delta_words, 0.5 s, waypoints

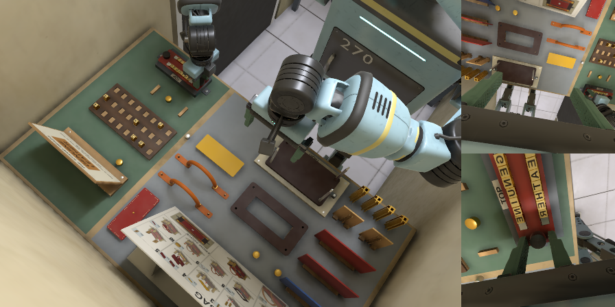R -3 1071 665, 0 100 -1, 64 0 76, 33. L 148 717 315, 0 100 0, -77 0 64, 110. Base. Camera 1115, 8 93 36, 100 -9 0

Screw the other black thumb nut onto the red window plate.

R away 1 ccw 35 tipleft 1 L right 0 B500500500
